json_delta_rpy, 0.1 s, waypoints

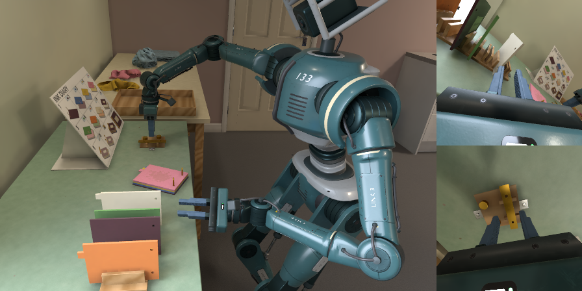R 492 -402 63, 1 0 -100, 15 99 0, 40. L 453 114 64, 96 -28 0, -25 -83 50, 22. Base. Camera 572 801 604, -26 -86 -45, -96 26 5

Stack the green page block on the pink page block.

{"right": {"position": {"x": 0.7, "y": 0.8, "z": 0.8}, "rotation": {"roll": 0.0, "pitch": 0.0, "yaw": -0.5}}, "left": {"position": {"x": 6.8, "y": 25.8, "z": 0.2}, "rotation": {"roll": 8.9, "pitch": -2.7, "yaw": 2.6}}, "base": {"forward": 0.4, "left": 0.1, "turn_left": 0.0}}
